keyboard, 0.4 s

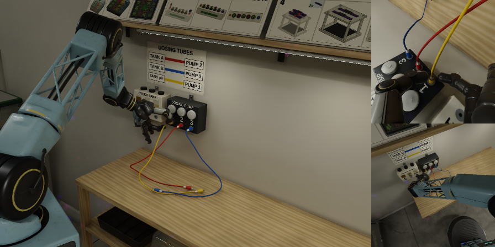R -58 583 1433, 82 55 16, -57 72 41, 20, tips 0 -23 158, 30 124 157, 0 21 160, -30 125 156. Base. Camera 1632, 2 37 93, 100 -5 0

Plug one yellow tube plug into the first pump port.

> x9 thumb 0 5 0 middle 0 -6 0
